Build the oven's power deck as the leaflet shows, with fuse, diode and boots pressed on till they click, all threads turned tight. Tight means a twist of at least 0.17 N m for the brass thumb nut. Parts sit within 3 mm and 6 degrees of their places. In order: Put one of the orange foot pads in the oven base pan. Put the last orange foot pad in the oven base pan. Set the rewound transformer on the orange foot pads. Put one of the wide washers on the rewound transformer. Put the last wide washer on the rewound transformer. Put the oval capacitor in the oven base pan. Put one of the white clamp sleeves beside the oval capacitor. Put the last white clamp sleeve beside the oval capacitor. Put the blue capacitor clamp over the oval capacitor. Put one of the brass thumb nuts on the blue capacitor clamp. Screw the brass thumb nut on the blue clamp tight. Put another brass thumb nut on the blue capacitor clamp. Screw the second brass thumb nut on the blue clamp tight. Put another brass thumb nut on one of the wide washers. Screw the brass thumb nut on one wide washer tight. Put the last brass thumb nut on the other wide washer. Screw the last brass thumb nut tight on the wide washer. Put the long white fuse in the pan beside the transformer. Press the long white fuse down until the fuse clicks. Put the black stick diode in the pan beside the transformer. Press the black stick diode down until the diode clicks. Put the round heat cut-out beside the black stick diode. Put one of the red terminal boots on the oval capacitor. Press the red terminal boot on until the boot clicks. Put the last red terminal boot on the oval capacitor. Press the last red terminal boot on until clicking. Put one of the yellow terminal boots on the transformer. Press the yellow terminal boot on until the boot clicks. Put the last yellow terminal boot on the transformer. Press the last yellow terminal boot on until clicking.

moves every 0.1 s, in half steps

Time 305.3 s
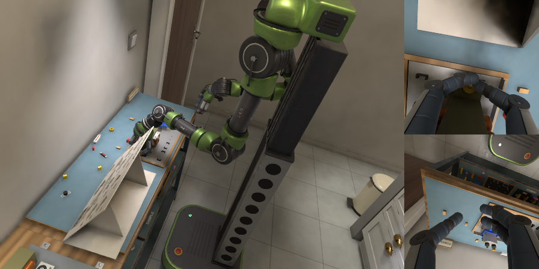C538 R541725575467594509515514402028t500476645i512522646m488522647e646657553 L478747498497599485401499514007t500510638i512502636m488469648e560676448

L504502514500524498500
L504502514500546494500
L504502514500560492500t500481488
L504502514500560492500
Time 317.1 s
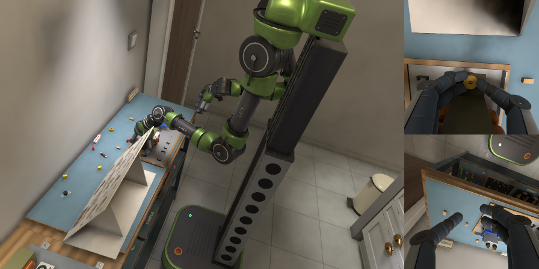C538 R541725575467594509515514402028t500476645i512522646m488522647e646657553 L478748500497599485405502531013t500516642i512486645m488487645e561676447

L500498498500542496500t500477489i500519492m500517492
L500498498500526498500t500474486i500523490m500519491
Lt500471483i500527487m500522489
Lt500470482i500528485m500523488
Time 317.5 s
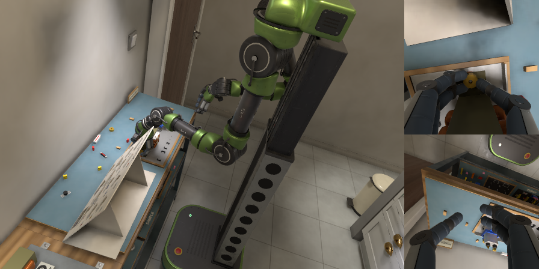C538 R541725575467594509515514402028t500476645i512522646m488522647e646657553 L478748500497599486412504547012t500515642i512485645m488488644e562676446

Lt500469482i500529485m500523488
hold
Lt500476488i500523490m500517492
Lt500492497i500508498m500506498
Lt500501500i500499500m500499500
Lt500502500i500498500m500498500
Lt500503500i500497500m500498500
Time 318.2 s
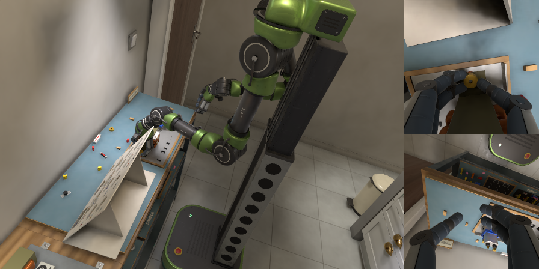C538 R541725575467594509515514402028t500476645i512522646m488522647e646657553 L478747500497599486412504548017t500518643i512483646m488485645e562676446

Lt500503500i500497500m500498500
hold
Lt500501500m500499499
Lt500498500
hold
L500500498500496502500t500506503i500498501m500495502
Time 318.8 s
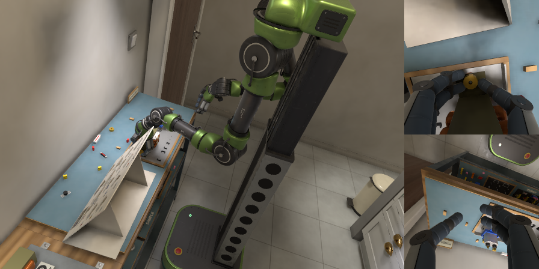C538 R541725575467594509515514402028t500476645i512522646m488522647e646657553 L478747500496599486412504548021t500519643i512480646m488483644e562676446

L500500498500476504500t500505503
L502498498502454506500i500498501
L500498498502440508500
L500498498502442510500t500496500i500504500m500503500
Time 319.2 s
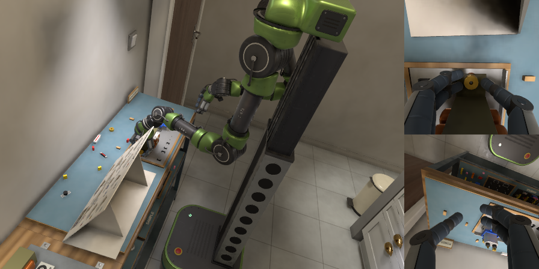C538 R541725575467594509515514402028t500476645i512522646m488522647e646657553 L478747499497599486404501528029t500524646i512478647m488478646e561676447

L500500498502458508500t500495500i500505500m500504500
L500500498t500495500i500505500
Lt500495500i500505500m500504500
Lt500495500i500505500m500504501
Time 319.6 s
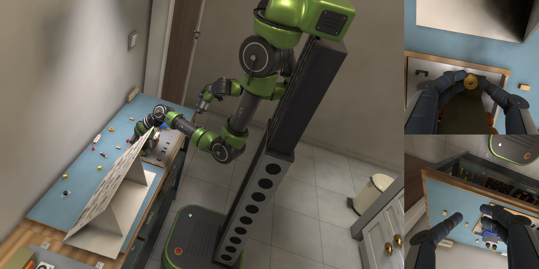C538 R541725575467594509515514402028t500476645i512522646m488522647e646657553 L478747499496599486401498514018t500518646i512484647m488482646e560676448

Lt500499500i500505500
Lt500501500i500506500m500499500
Lt500484493i500511495m500511495
Lt500469483i500521489m500522490
Lt500460474i500529483m500530485
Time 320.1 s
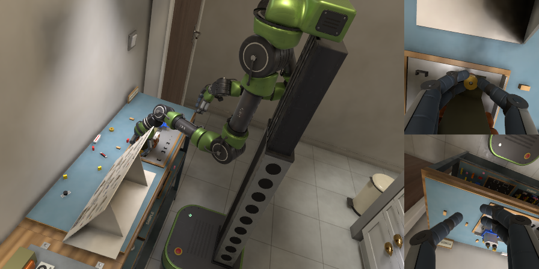C538 R541725575467594509515514402028t500476645i512522646m488522647e646657553 L478747499496599486401498514013t500516645i512488646m488484646e560676448

Lt500463475
Lt500464477
L502498500500504500500
L502498500498524498500m500530485
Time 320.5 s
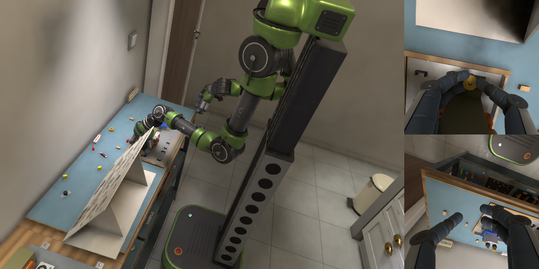C538 R541725575467594509515514402028t500476645i512522646m488522647e646657553 L478748499497599486401499514012t500515644i512488646m488484645e560676448

L502498502498546494500
L502498502498560492500
L502498502498560492500
L502498502498544496500
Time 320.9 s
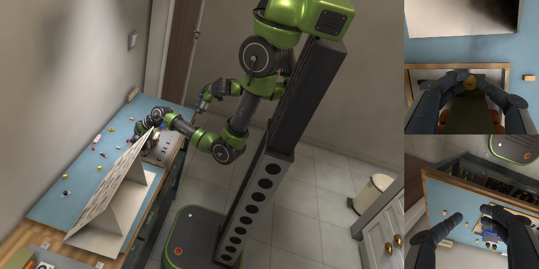C538 R541725575467594509515514402028t500476645i512522646m488522647e646657553 L478748499497599485407503538012t500515644i512488646m488484645e561676447

L502498502500526498500
hold
hold
hold
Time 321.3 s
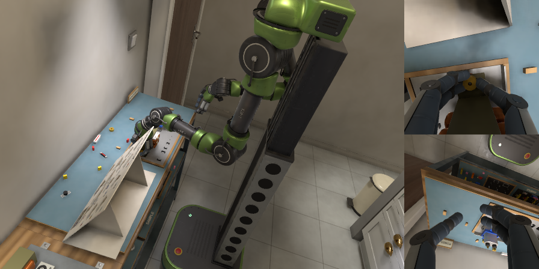C538 R541725575467594509515514402028t500476645i512522646m488522647e646657553 L478748499497599486412504547011t500514644i512489646m488484645e562676446

hold
Lt500473485i500521490m500523490
Lt500490496i500507497m500508497
Lt500501500i500499500m500499500
Lt500502500i500498500m500498500
Lt500503500i500498500m500497500
Lt500503500i500497500m500497500
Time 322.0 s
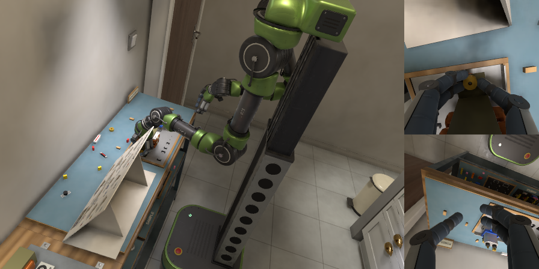C538 R541725575467594509515514402028t500476645i512522646m488522647e646657553 L478747499496599486412504548017t500518644i512486646m488481646e562676446

Lt500506501i500491500m500495500
Li500490500
Lm500498501
Li500497500
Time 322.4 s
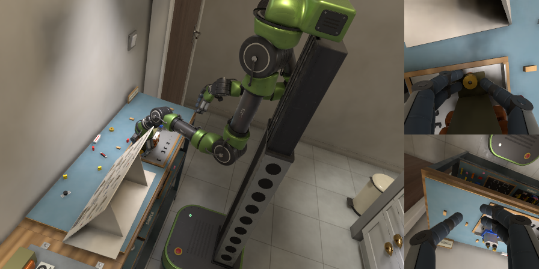C538 R541725575467594509515514402028t500476645i512522646m488522647e646657553 L478747500496599486412504548029t500523645i512477646m488477646e562676446

L502500498500496500500m500499500
L502500496500476504500i500502500m500501500
L502498496502454508500
L500498498502442510500t500499500i500501500
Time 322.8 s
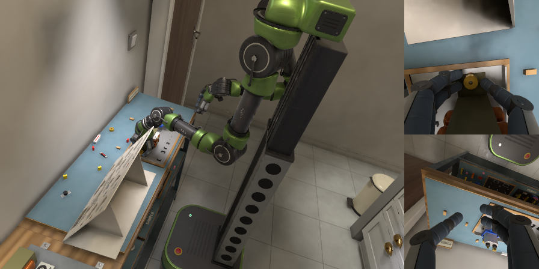C538 R541725575467594509515514402028t500476645i512522646m488522647e646657553 L478747499497599486408503540029t500523645i512477646m488477646e562676446

L500500498502442510500t500491497i500506498m500507498
L500500500502458506500t500478491i500516494m500517494
Lt500467483i500526489m500527489
Lt500467480i500526488m500526488
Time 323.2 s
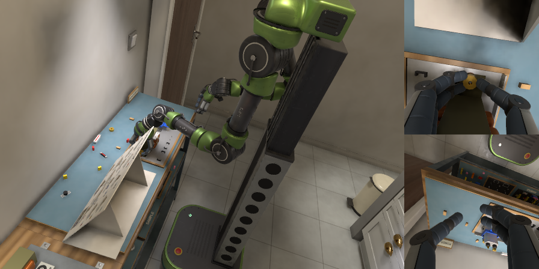C538 R541725575467594509515514402028t500476645i512522646m488522647e646657553 L478748499496599486401499515014t500515642i512485644m488484644e560676448

Lt500468481m500527488
Li500523490m500527487
L504498500500504500500
L504498500498524498500
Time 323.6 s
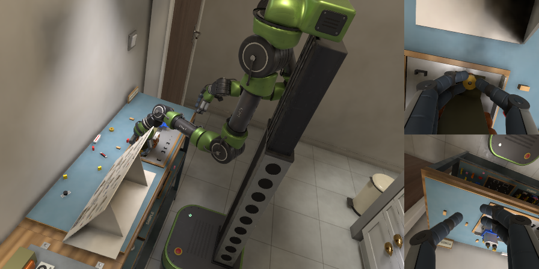C538 R541725575467594509515514402028t500476645i512522646m488522647e646657553 L478747499497599486401499514012t500515642i512487644m488484645e560676448

L502500500498548494500
L502500500498560492500
L502500500498560492500
L502498498498544496500i500525488m500525488
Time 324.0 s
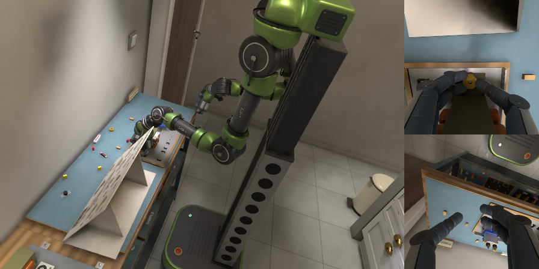C538 R541725575467594509515514402028t500476645i512522646m488522647e646657553 L478748500497599486407503537012t500515642i512485645m488486644e561676447

hold
hold
hold
Li500527486m500523489
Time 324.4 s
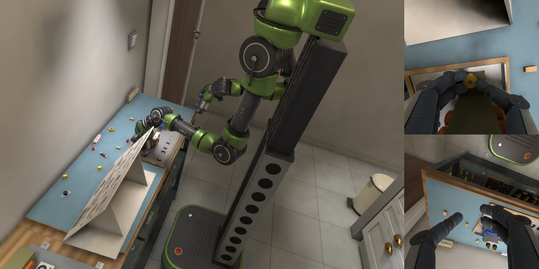C538 R541725575467594509515514402028t500476645i512522646m488522647e646657553 L478747500496599486412504547012t500515642i512484645m488487644e562676446

L500498496500504500500
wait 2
Lt500476487i500521490m500517492
Lt500491497i500508498m500506498
Lt500501500i500499500m500499500
Lt500502500i500498500m500498500
Lt500503500i500497500m500498500
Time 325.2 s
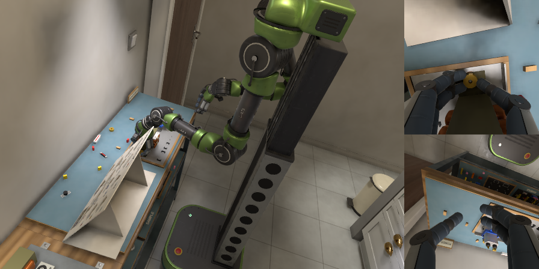C538 R541725575467594509515514402028t500476645i512522646m488522647e646657553 L478747500496599485412504547017t500517643i512482646m488485645e562676446

Lt500503500i500497500m500497500
Lt500503500i500497500
Lt500502500m500498499
Lt500499500
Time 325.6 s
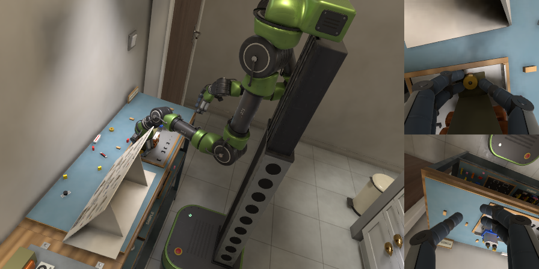C538 R541725575467594509515514402028t500476645i512522646m488522647e646657553 L478747499496599486412504548023t500520643i512479646m488481644e562676446

Lt500499500
L502500498500496500500t500505502i500498501m500496502
L502500498502476504500t500501501i500501500m500499501
L502500498502454506500t500504502i500498501m500496502
L500498498502442508500t500496499i500504499m500503499
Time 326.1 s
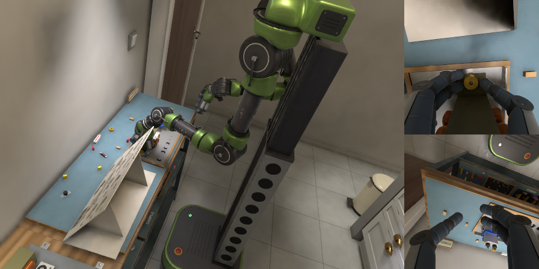C538 R541725575467594509515514402028t500476645i512522646m488522647e646657553 L478748499497599486407502536027t500523645i512478646m488479646e562676446

L500498498502442508500t500499501i500503501m500502501
L500498498502458508500t500497501i500504501m500503501
Lt500498501i500503501m500503501
Lt500496501i500505500m500504501
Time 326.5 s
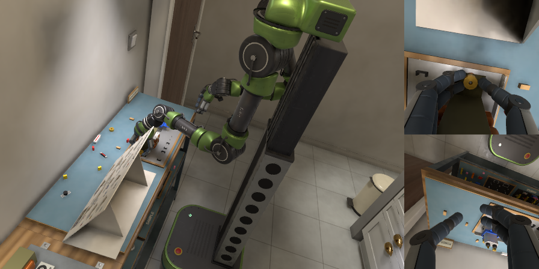C538 R541725575467594509515514402028t500476645i512522646m488522647e646657553 L478747499496599486401498515020t500519645i512482647m488482647e560676448

Lt500496500i500506500m500505500
Lt500498500i500506500m500505500
Lt500501500i500506500m500501500
Lt500491497i500506498m500507498
Lt500475488i500517492m500518492
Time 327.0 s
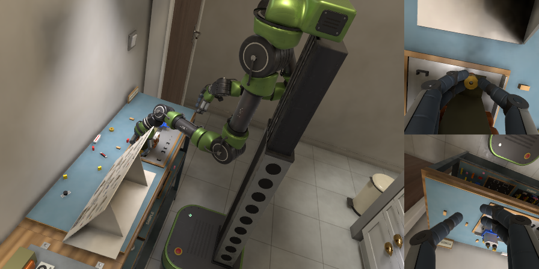C538 R541725575467594509515514402028t500476645i512522646m488522647e646657553 L478747499496599486401498514015t500518646i512487647m488484647e560676448

Lt500463477i500527484m500529485
Lt500462475i500529483m500531484
Lm500531484
L502500500500504500500t500464477
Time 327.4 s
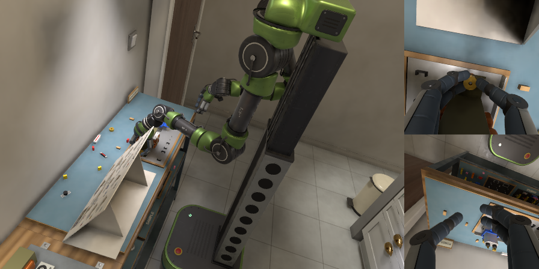C538 R541725575467594509515514402028t500476645i512522646m488522647e646657553 L478747499496599486401498514011t500515644i512489646m488485646e560676448

L502500500498524498500
L500500500498546494500
L500500502498560492500
L500500502498560492500
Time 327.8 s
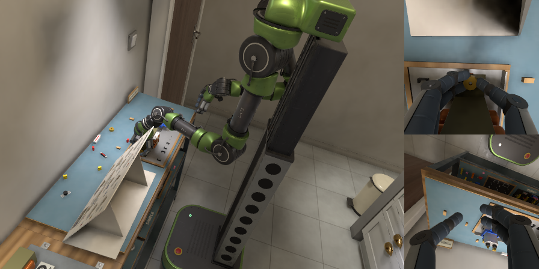C538 R541725575467594509515514402028t500476645i512522646m488522647e646657553 L478747499497599486406502534011t500515644i512489646m488485646e561676447

L500498502498544496500
hold
hold
L502500502500506500500
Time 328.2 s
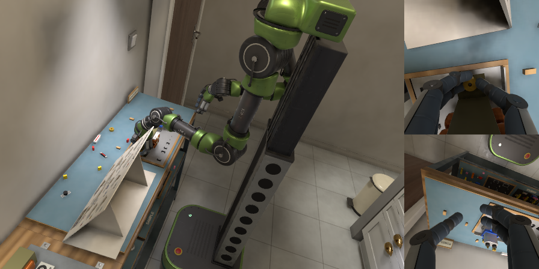C538 R541725575467594509515514402028t500476645i512522646m488522647e646657553 L477747499496599485412504547009t500514644i512493644m488483647e562676446

Li500521488m500534482
hold
L504500504t500473484i500515492m500527487
L504500502t500490496i500505498m500510497
L502500498502500500500t500501500i500499500m500499500
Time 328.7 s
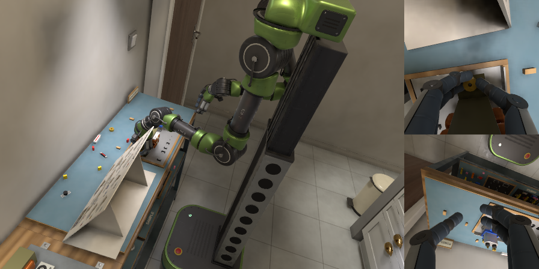C538 R541725575467594509515514402028t500476645i512522646m488522647e646657553 L477747499496599485412504548011t500515644i512493644m488483647e562676446

Lt500502500i500498500m500498500
Lt500503500i500498500m500497500
Lt500503500i500497500m500497500
Lt500514501i500481501m500488500
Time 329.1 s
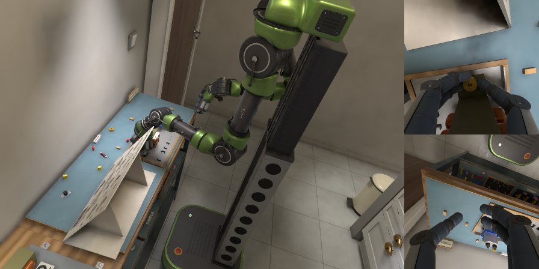C538 R541725575467594509515514402028t500476645i512522646m488522647e646657553 L477747499496599486412504548017t500519644i512490644m488479647e562676446

Lt500519501i500469501m500480499
Lt500514501i500468500m500480499
Li500486500m500488499
Lt500502500i500498501m500499500
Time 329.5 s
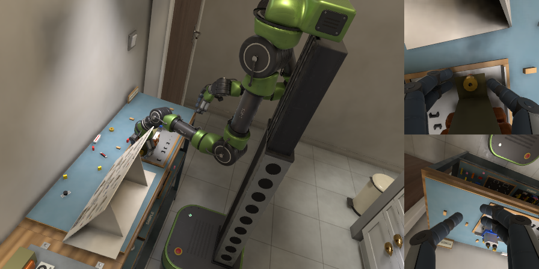C538 R541725575467594509515514402028t500476645i512522646m488522647e646657553 L478747499496599486412504548057t500535645i512461645m488460646e562676446

Li500504501m500504500
Lt500501500
hold
Li500501500
L502498498
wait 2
L500500498
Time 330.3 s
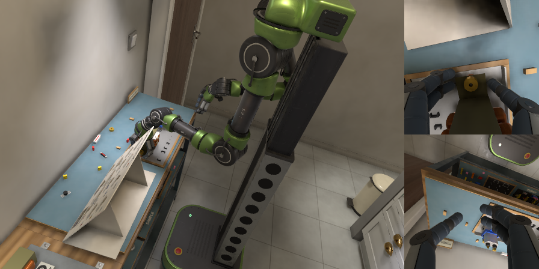C538 R541725575467594509515514402028t500476645i512522646m488522647e646657553 L478747498496599486412504548054t500536645i512465646m488464646e562676446

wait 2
L502496502t500495500i500505500m500505500
L502492504
L502494504t500495500i500505500
L502498502t500497500i500505500m500504500
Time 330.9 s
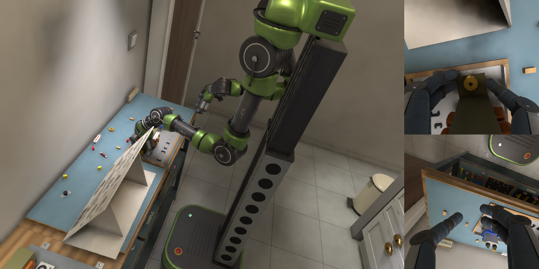C538 R541725575467594509515514402028t500476645i512522646m488522647e646657553 L478747499497599486412504548046t500531645i512469647m488468646e562676446

L502488502t500495499
L502470500t500483495i500513497m500513497
L502440500t500495499i500504499m500503499
L504412500500502502500t500504502i500498501m500500501
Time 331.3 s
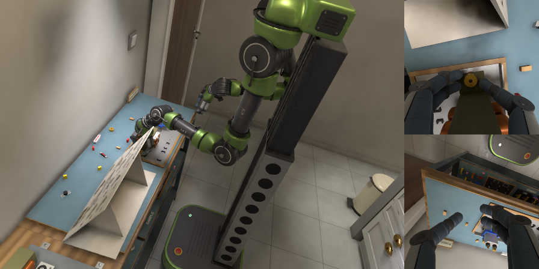C538 R541725575467594509515514402028t500476645i512522646m488522647e646657553 L478743499496599486412504548026t500520643i512478645m488477645e563676446

L510380502504502508500t500509503
L522356504508502512500i500496501
L546348505516500522500
L568356503524496530500
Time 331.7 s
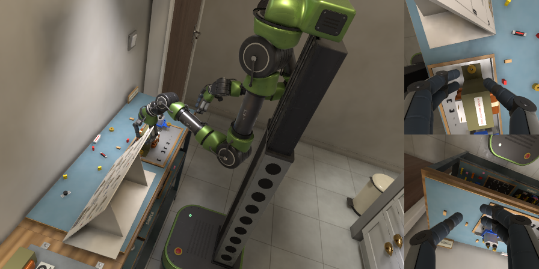C538 R541725575467594509515514402028t500476645i512522646m488522647e646657553 L480724500491599490413497549039t500529646i512472647m488472647e567676442

L590382489534490538500
L602410473540482542500
L601442451540472536500
L589468441536466526500
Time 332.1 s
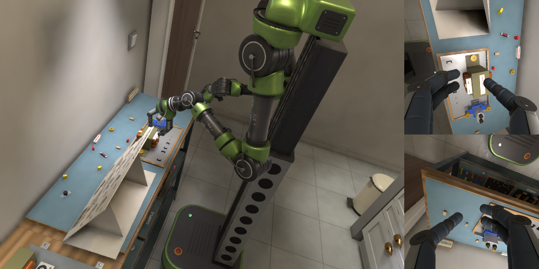C538 R541725575467594508515514402028t500476645i512522646m488522647e646657553 L494708498471595505412471539039t500529646i512472647m488472647e582672424

L563508451524466510500
L538540468512472500500
L518554488504482494500
L508550498
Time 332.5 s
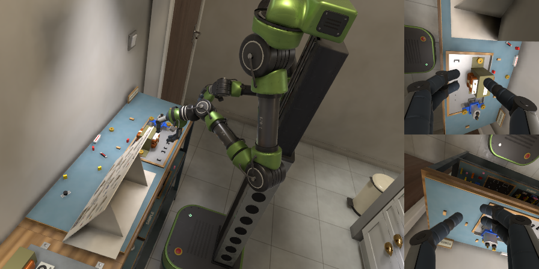C538 R541725575467594509515514402028t500476645i512522646m488522647e646657553 L502711491466593510409464521039t500529646i512472647m488472647e586667412

L504532500
L502516500
hold
hold
